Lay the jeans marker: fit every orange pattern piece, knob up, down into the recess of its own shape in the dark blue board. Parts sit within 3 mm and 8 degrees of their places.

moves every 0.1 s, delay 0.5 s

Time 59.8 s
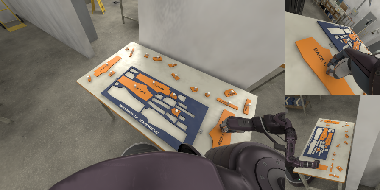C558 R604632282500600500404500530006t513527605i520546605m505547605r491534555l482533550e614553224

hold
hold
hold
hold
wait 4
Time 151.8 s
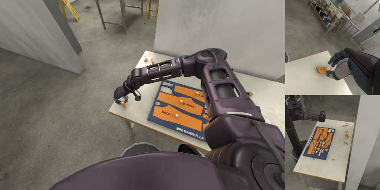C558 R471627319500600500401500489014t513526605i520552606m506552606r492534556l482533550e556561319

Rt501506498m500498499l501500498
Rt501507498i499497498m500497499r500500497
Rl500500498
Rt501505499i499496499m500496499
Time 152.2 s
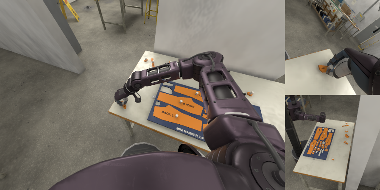C558 R471631319500600500401500489007t513528605i521547606m505547606r492534556l482533550e556563319

Rr500501498
hold
hold
Rt501505499i500498499m500499499
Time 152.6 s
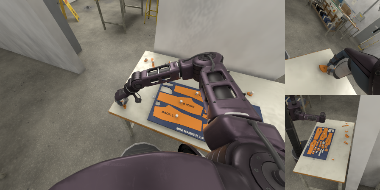C558 R471631319500600500401500489005t512529604i520547606m505547605r492533554l482533548e556563319

hold
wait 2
Rm500497499
hold
hold
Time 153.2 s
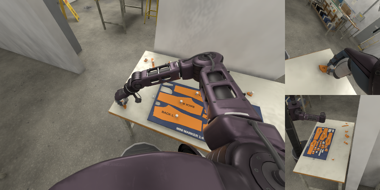C558 R471631319500600500401500489006t512528605i520546606m506547605r492534551l482533547e556563319

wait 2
R500492499
R502483499500502500500
R513473500500507500500
R528467501500513500500e535477492
R546470502500520500500e551481483
R558478502500527500500e560489473
R565488502500530500500
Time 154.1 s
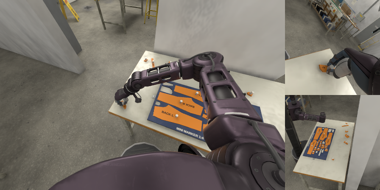C558 R471630319500600500401500489006t513529605i521547606m506547605r492534551l482533547e556562319

R566495503500531500500
R566500502499531499500
R567501502499531499500
R567500501500531499500
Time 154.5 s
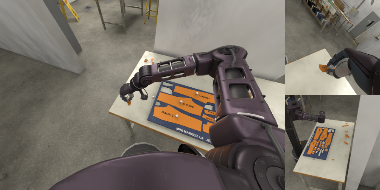C558 R486617320500600500401500512006t513529605i521547606m506547605r492534551l482533547e576554313

R566500500500531499500
R566500499500531499500
R566500498500531499500
R566500496500531499500
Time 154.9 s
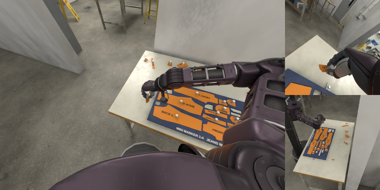C558 R510614321499600500413499549006t513529605i521547606m506547605r492534551l482533547e595555299

R565500494500530499500
R565500493500530500500
R566500491500531500500
R565500490500531499500
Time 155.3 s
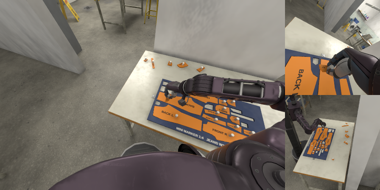C558 R542615322499600500448499585006t513529605i521547606m506547605r492534551l482533547e613553268

R566500489499531499500
R565500489499531499500
R565501488500531499500
R564506488500531499500
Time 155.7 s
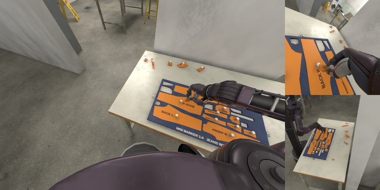C558 R570615320499600500490499599006t513529605i521547606m506547605r492534551l482533547e617549247

R563513488500530499500
R561521489500529499500
R553525491500525499500
R536520495500517499500
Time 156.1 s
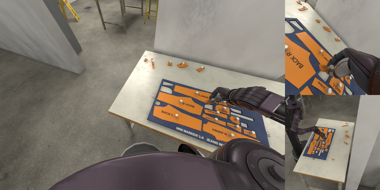C558 R594615316499600500529500596006t513529605i521547606m506547605r492534551l482533547e616547237

R519513498500510499500
R506506500
hold
hold
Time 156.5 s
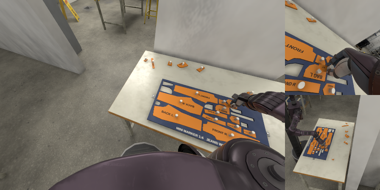C558 R621620311500600500567500574006t513529605i521547606m506547605r492534551l482533547e616546233

hold
hold
hold
hold
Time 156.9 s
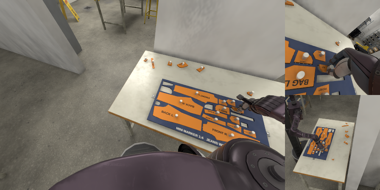C558 R632626309500600500579500561006t513529605i521547606m506547605r492534551l482533547e616547236

hold
hold
hold
hold
R498499501
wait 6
